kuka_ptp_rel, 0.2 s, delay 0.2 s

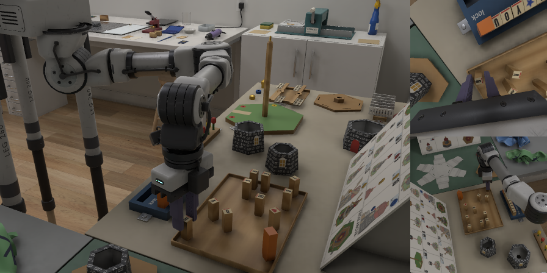R joints -28 94 85 105 85 94 115, 687 -203 48, 0 0 -100, 22 98 0, 26. Torso joints 518. Camera 987 -705 495, -41 80 -43, 89 46 0

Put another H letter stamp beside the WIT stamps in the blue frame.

GRIP(0.0)
